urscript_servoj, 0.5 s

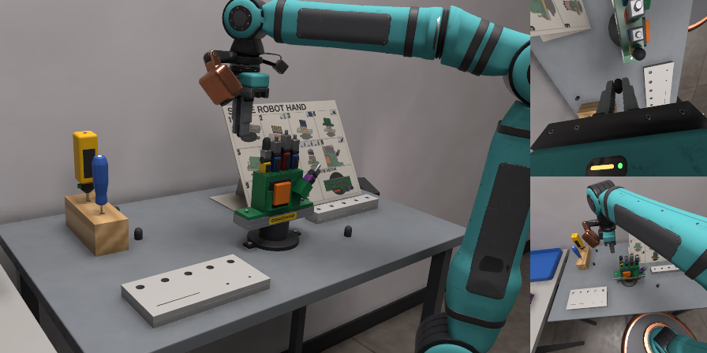R joints -39 -10 100 0 90 -58, 444 309 258, 0 0 -100, -99 -11 0, 14. Camera -465 864 474, 79 -54 -29, -55 -83 7
servoj([-0.6777, -0.1745, 1.7371, 0.0014, 1.5737, -1.0064])
rq_move(222)

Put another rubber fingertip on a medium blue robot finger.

servoj([-0.6034, -0.2845, 1.8131, -0.0016, 1.6137, -1.0805])
rq_move(255)
